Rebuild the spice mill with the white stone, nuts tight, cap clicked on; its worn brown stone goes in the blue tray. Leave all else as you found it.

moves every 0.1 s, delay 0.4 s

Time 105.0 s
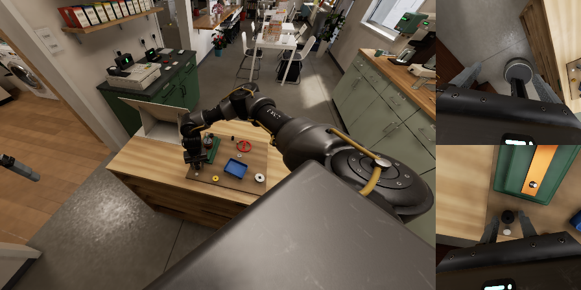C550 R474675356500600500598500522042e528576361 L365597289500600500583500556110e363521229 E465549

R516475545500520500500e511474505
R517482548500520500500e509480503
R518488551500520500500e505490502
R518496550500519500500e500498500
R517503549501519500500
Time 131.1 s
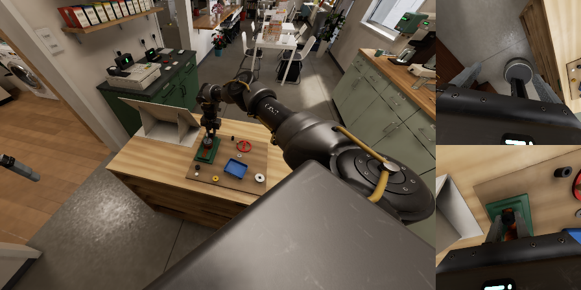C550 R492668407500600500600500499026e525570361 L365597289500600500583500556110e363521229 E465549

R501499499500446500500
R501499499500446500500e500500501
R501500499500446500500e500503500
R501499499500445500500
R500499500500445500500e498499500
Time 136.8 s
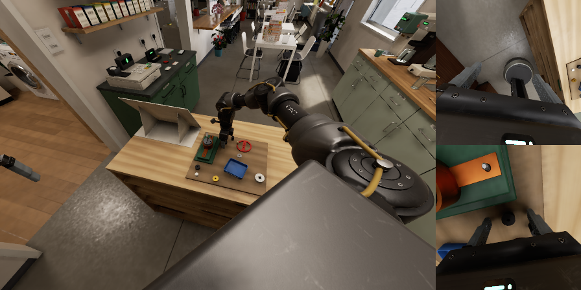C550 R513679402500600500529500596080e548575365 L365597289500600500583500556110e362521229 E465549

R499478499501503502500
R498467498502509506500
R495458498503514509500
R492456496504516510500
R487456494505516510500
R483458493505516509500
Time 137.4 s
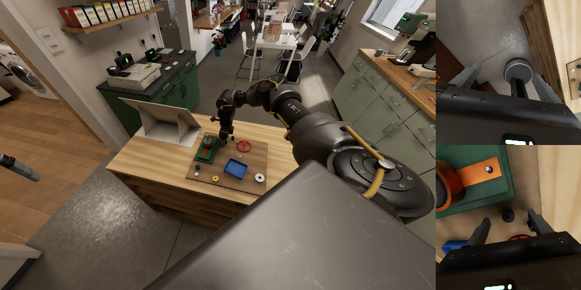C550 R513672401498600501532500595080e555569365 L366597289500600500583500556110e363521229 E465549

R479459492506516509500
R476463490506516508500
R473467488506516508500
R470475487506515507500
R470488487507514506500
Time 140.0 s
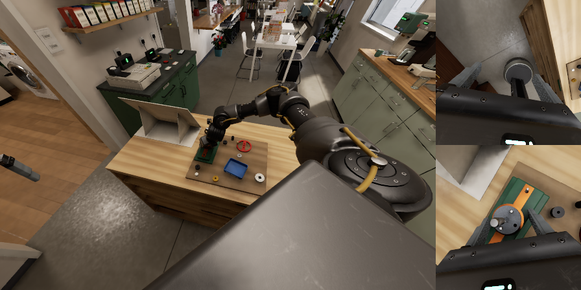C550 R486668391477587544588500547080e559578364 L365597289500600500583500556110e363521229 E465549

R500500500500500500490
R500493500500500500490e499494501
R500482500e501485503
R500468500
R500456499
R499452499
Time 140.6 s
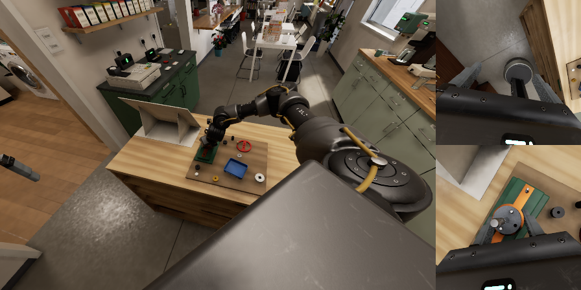C550 R486668391477587544588500547058e559578364 L365597289500600500583500556110e363521229 E465549

R499455500
R500462500
R500467500
R504475500500501500500
R510484498
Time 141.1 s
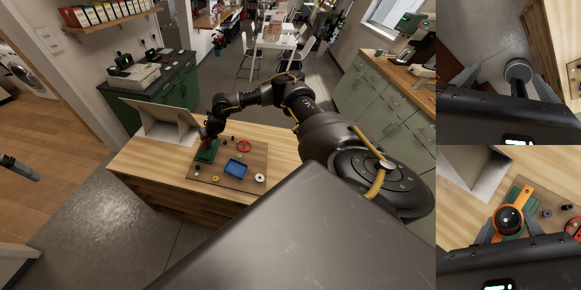C550 R486649391476587544588500547058e560566366 L365597289500600500583500556110e362521229 E465549

R519494496500502500500
R530506494500502500500
R537519493500503500500
R538528494500503500500e532512493
R535535494500503500500
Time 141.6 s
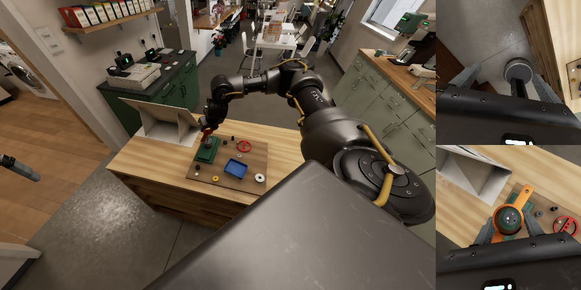C550 R489636390477587544589500546058e565559365 L366597289500600500583500556110e363521229 E465549

R530538494500503500500
R524539495500503500500
R519538496500503500500
R514537497500503500500
R509533498500503500500
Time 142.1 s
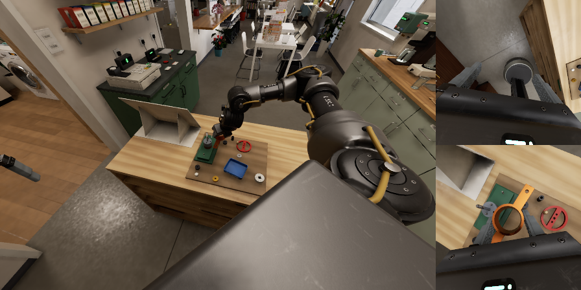C550 R509652387480587546591500540058e580567361 L365597289500600500583500556110e362521229 E465549

R505528499
R502524499501501501500
R500519499
R500514499500501500500e495507500
R501508499e495502501
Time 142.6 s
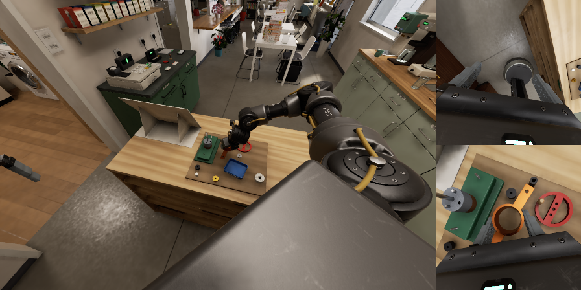C550 R515669386483587546593500536058e583578358 L365597289500600500583500556110e362521229 E465549

R500503499
hold
hold
R500500500500500500514
R500500500500500500512
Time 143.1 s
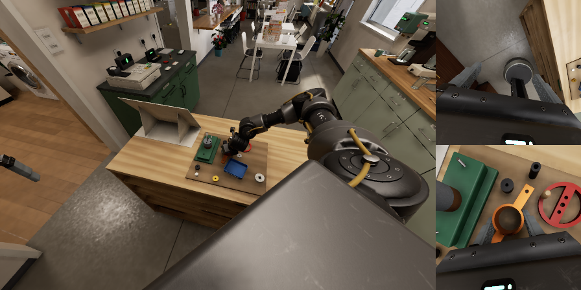C550 R516678385483587547594500535058e582581358 L365597289500600500583500556110e362521229 E465549

hold
hold
hold
hold
R500492500
R500478500
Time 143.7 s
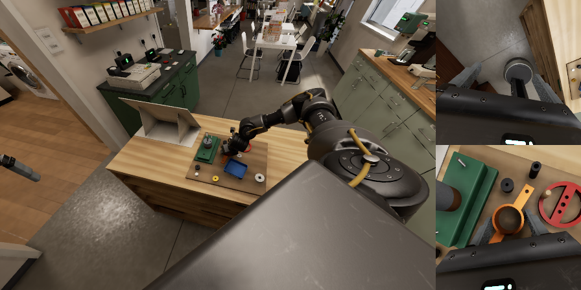C550 R516678385483587547594500535070e582581358 L365597289500600500583500556110e362521229 E465549

R497463501500499500500
R494454501500498500500
R487452502500497500500
R479453504500497500500e485473509
R471459505500497499500
R464465507500497499500
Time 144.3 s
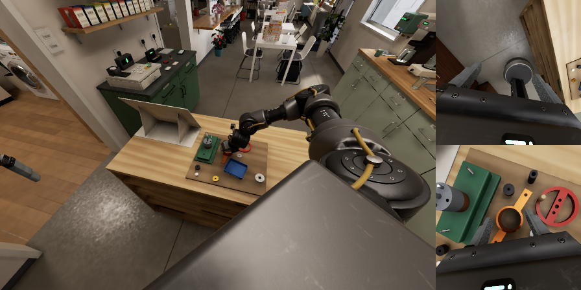C550 R515667385482587547593500536070e584574359 L365597289500600500583500556110e362521229 E465549

R460475507500497500500
R460489507500497500500
R466506506500497500500
R473523504500497500500
R483532503500497500500
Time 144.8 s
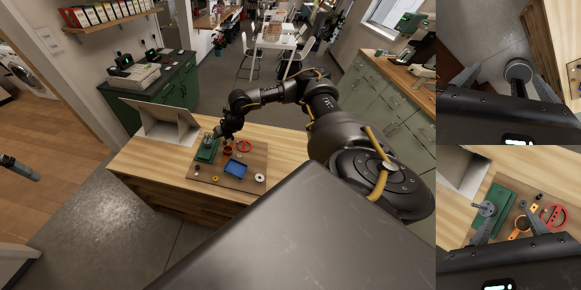C550 R501645388479586546591500541070e572563364 L365597289500600500583500556110e363521229 E465549

R492534502
R498531501500499500500
R500527499
R500521499
R500515500e499507499
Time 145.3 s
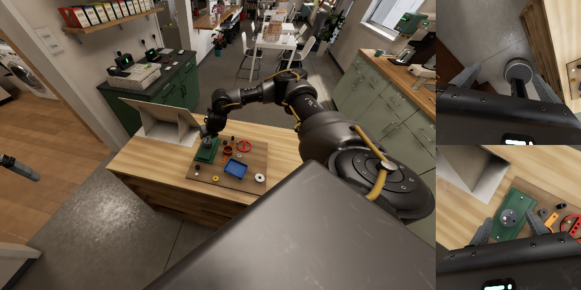C550 R487653391477587544589500546070e560571365 L366597289500600500583500556110e363521229 E465549

R500510500e500503500
Re501501500
hold
hold
hold
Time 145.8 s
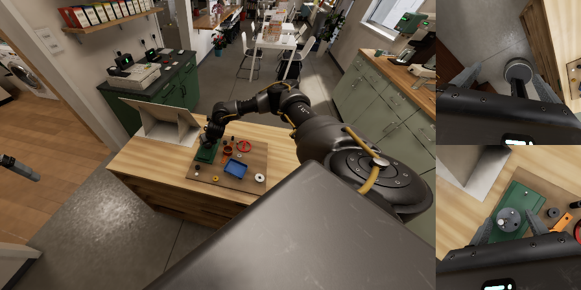C550 R486665391477587544589500546070e558576364 L365597289500600500583500556110e363521229 E465549

R500500500500499500460
R500500500500499500460
R501500500500500500460
R501499499500500500460
R500499500500500500490
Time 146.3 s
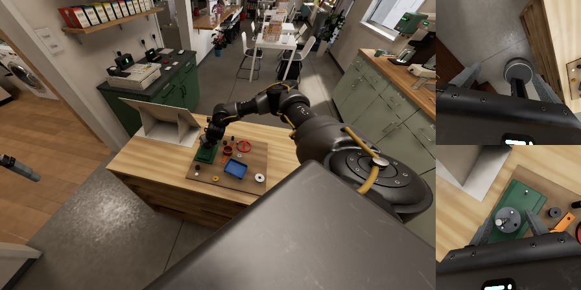C550 R486665391477587544589500547070e559577364 L365597289500600500583500556110e362521229 E465549

R500499500500500500490
R500498500500500500490
R500494499
R500488499
R500480500
R500474500
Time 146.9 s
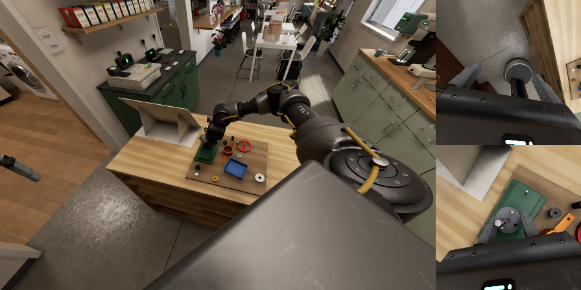C550 R486665391477587544588500547047e559577364 L365597289500600500583500556110e362521229 E465549

R500472500
R500473499
R500474500
R500473500
R500473500
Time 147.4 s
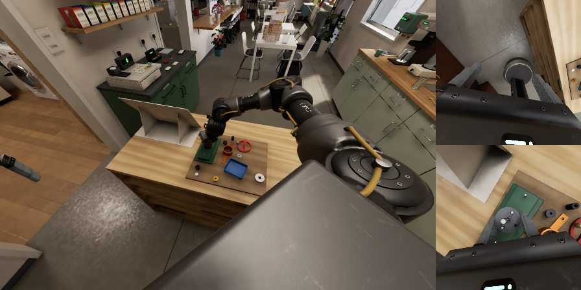C550 R486656391477587544588500547047e560571365 L365597289500600500583500556110e362521229 E465549

R500476500e500482502
R500484500
R500490495
R501493488
R503500478
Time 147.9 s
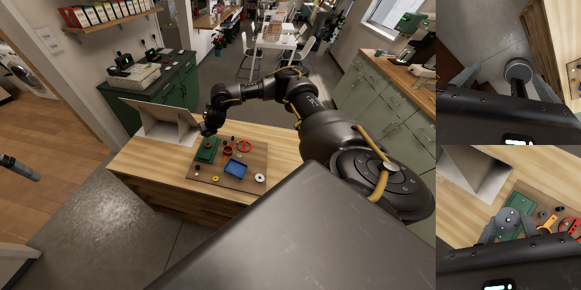C550 R486641391477587544588500547047e561562366 L365597289500600500583500556110e362521229 E465549

R504510467
R505520460
R505527458
R504533459500500500500e481521498
R504536461e476516499
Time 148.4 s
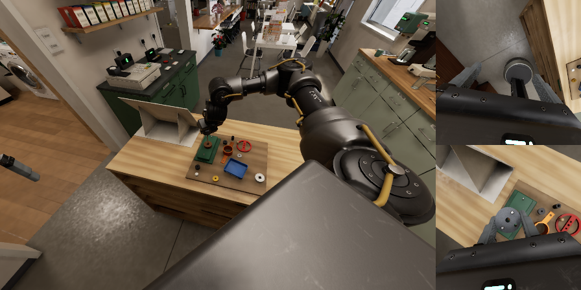C550 R487640382477587544588500547047e560561366 L365597289500600500583500556110e363521229 E465549

R503537465e476517498
R504537470e481524496
R503535476
R503533483
R502529490e505529492
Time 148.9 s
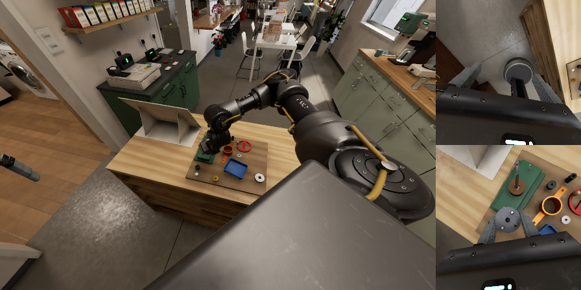C550 R489657361477587544588500547047e550571365 L365597289500600500583500556110e363521229 E465549

R501525494
R501519497
R501514499
R500509500
hold
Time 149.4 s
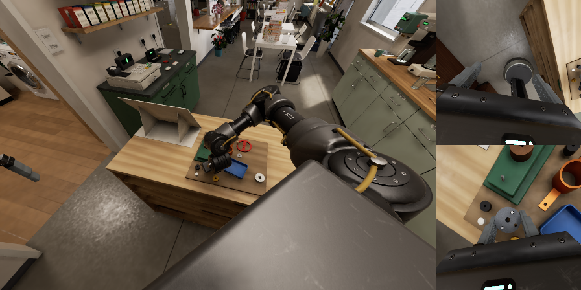C550 R490675353477587544588500547047e548586362 L365597289500600500583500556110e362521229 E465549

hold
hold
R500500500500500500521
hold
hold
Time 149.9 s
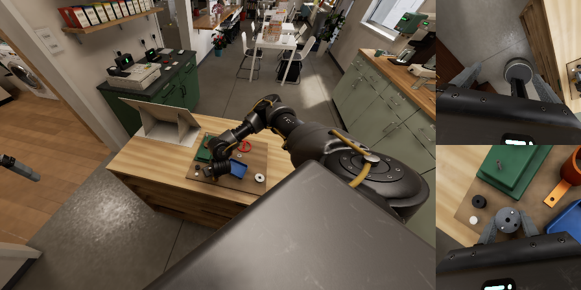C550 R490679353477587544588500547047e550589361 L365597289500600500583500556110e362521229 E465549

hold
R500492500
R500478500
R499470505
R498472515
